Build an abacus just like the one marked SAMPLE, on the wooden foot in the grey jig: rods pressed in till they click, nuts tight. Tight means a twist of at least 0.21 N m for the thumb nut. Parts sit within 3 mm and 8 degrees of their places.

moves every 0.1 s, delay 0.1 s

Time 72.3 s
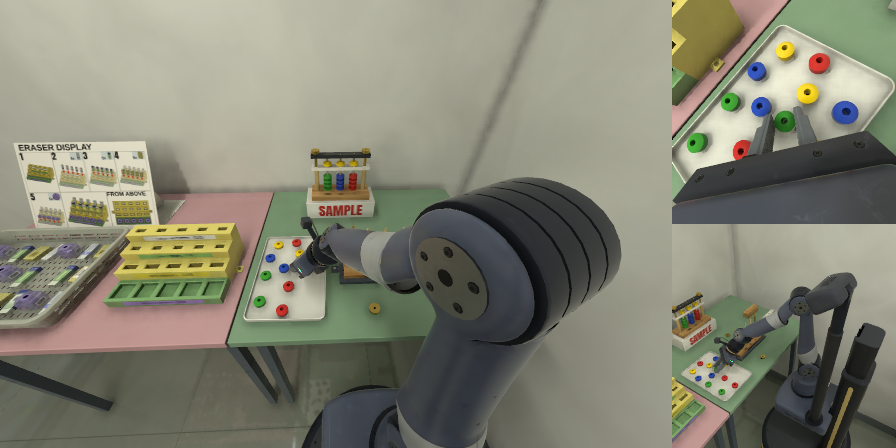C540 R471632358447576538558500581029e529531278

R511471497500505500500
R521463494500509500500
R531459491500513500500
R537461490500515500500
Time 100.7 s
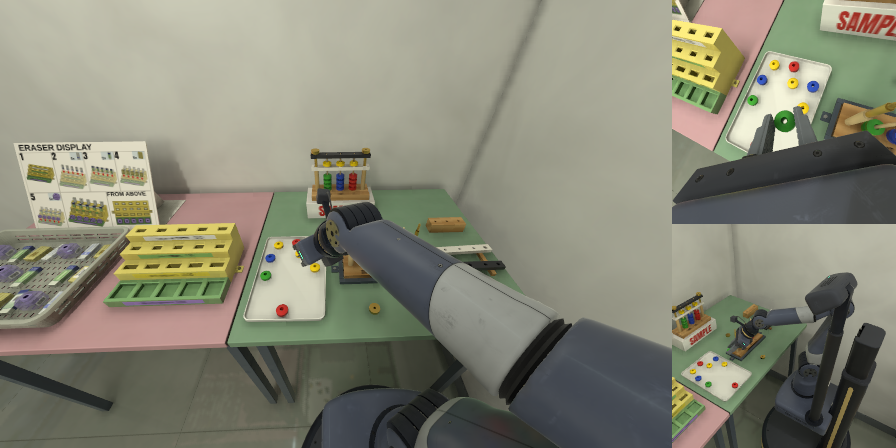C540 R487599345462576553582501558029e548532243

R541473517500516499500
R543477518500516499500
R544483519500517500500
R544494519500517500500
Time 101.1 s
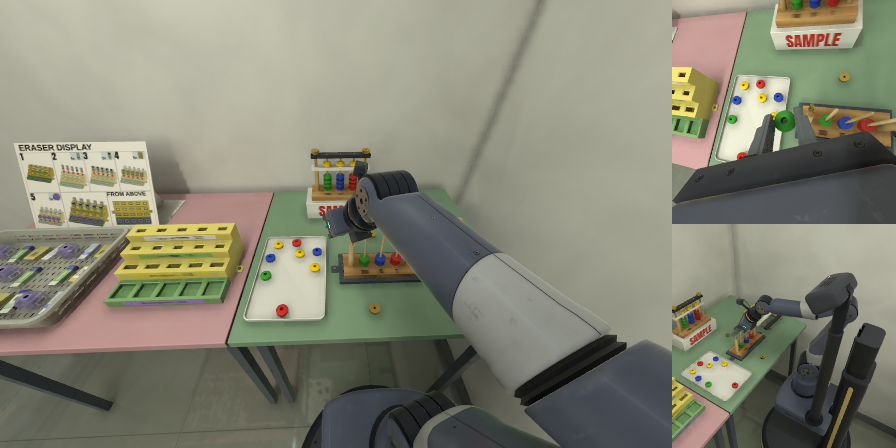C540 R505588352476576560593501537029e546533237

R541503517500515499500
R530507513500510499500
R518507508500506500500
R509505504500503500500
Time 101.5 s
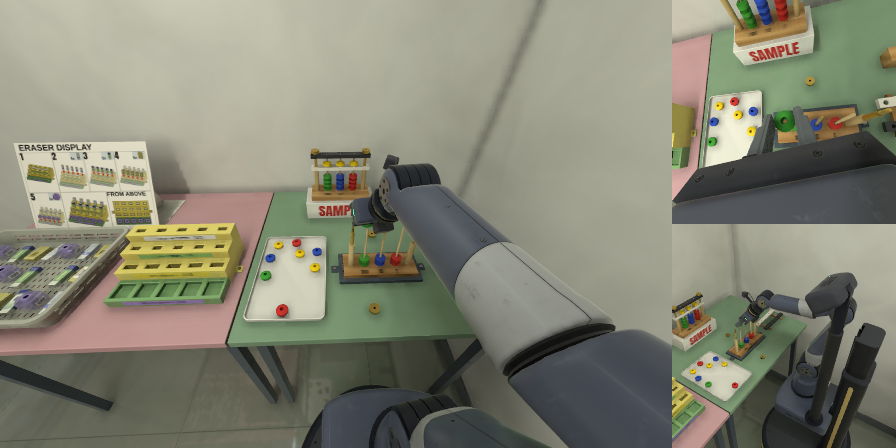C540 R520589358488577563598500519029e542532238

hold
hold
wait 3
R500500501
hold
